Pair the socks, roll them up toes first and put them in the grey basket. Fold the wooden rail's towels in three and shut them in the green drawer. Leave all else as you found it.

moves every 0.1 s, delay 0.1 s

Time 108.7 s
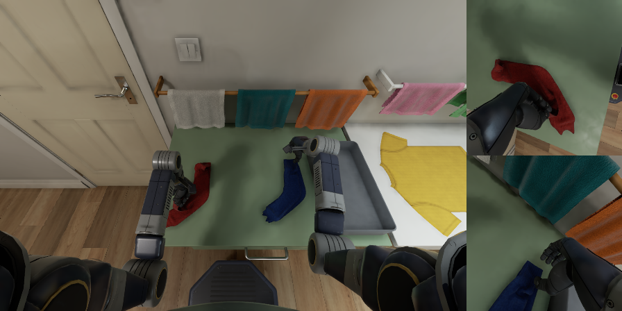C556 R569670363500600500494500600037t515521624i521573625m504573625r487573622l472576609e563629261 L452676311457575451450434444000t514454622i523448626m504457623r487453622l472451609e452631249 E500555

L506504506490500508500
L506505506490500508500i495525488
L506507505491500508500
L505508505493500507500
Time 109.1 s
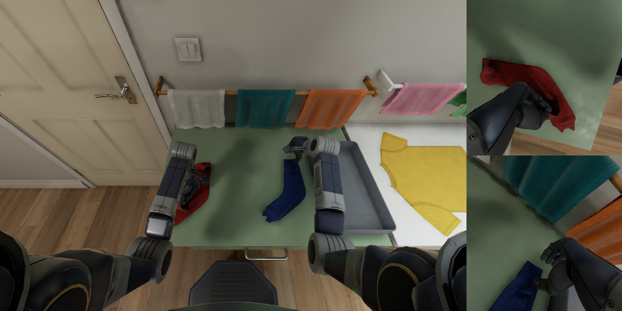C556 R569670363500600500494500600037t515521624i521573625m504573625r487573622l472576609e563629261 L455678314448561440460421455000t514454622i523448626m503457623r487453622l472451609e454629260 E500555

L504507504494500506500
L503506502496500504500
L501503500498500502500
hold
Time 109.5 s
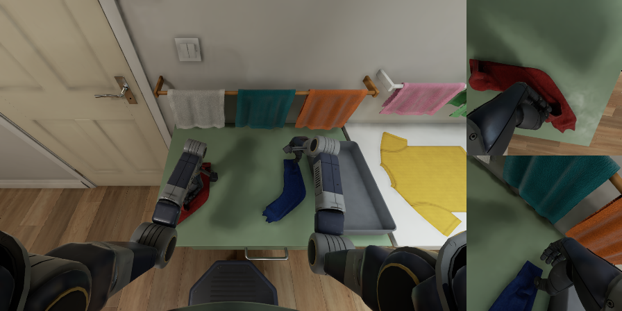C556 R569670363500600500494500600037t515521624i521573625m504573625r487573622l472576609e563629261 L456681315444553436465415461000t514454622i523448626m503457623r487453622l472451609e455627265 E500555

hold
hold
L498497498502500498500
L496493497505500496500
L495490495507501494500
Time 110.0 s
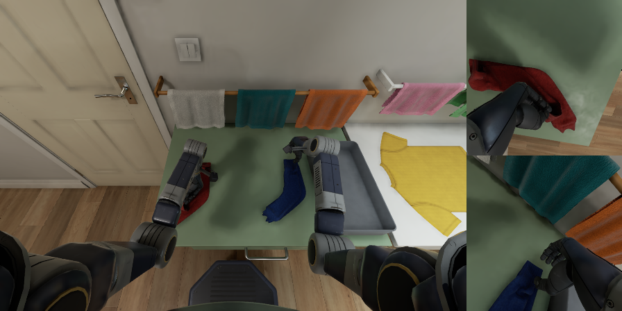C556 R569670363500600500494500600037t515521624i521573625m504573625r487573622l472576609e563629261 L455680315445555437463417459000t514454622i523448626m503457623r487453622l472451609e455628263 E500555

R499499499 L493488493509500492500
L492488491510500491500
L491490490511500490500
L491493489511500490500
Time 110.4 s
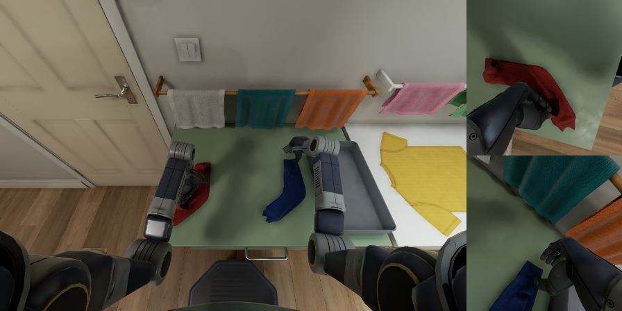C556 R569670363500600500494500600037t515521624i521573625m504573625r487573622l472576609e563629261 L453676313451568445455427449000t514454622i523448626m503457623r487453622l472451609e453630255 E500555

L491496488511500490500
L490498487511499490500
L489500486511498490500
L489502485511498490500
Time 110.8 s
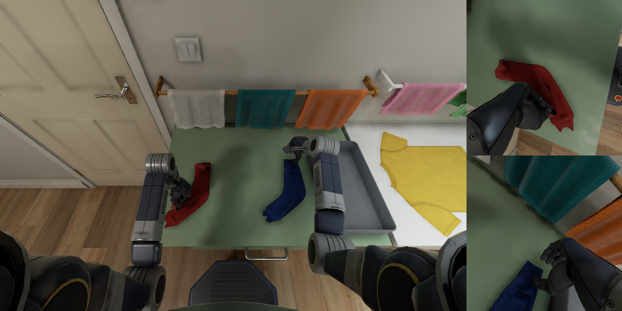C556 R569670363500600500494500600037t515521624i521573625m504573625r487573622l472576609e563629261 L449675308465585460444447436000t514454622i523448626m503457623r487453622l472451609e452632237 E500555

L490503484511499490500
L492505483512499491500
L495506483511499491500
L497507484510499491500
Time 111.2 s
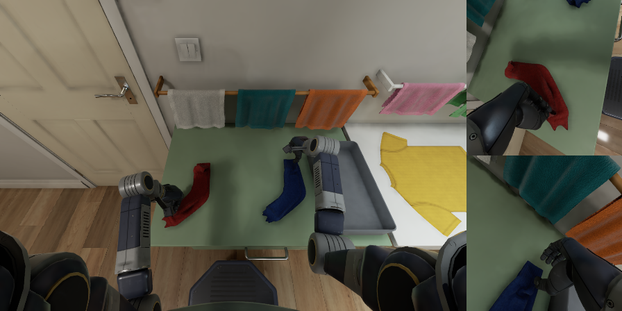C556 R569670363500600500494500600037t515521624i521573625m504573625r487573622l472576609e563629261 L446677302479595475439468427000t514454622i523448626m503457623r487453622l472451609e455631222 E500555

L498508485509499492500
L499507487508500494500
L500506490506500495500
hold
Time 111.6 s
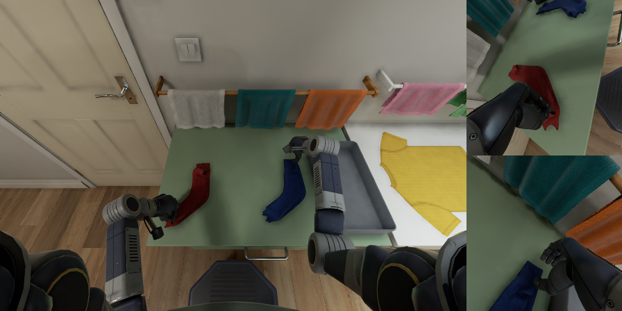C556 R569670363500600500494500600037t515521624i521573625m504573625r487573622l472576609e563629261 L446680297489599487437483424000t514454622i523448626m503457623r487453622l472451609e457628214 E500555

L500501498
hold
hold
hold
